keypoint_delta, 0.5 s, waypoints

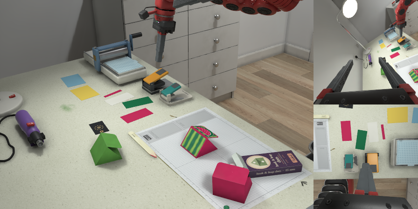R -16 504 1259, -17 98 -9, -44 1 90, 0. L 4 171 766, -68 37 64, 71 54 45, 80. Camera 637, -2 48 88, 100 4 0

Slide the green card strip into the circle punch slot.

R440539437540502462499502564 L500500500
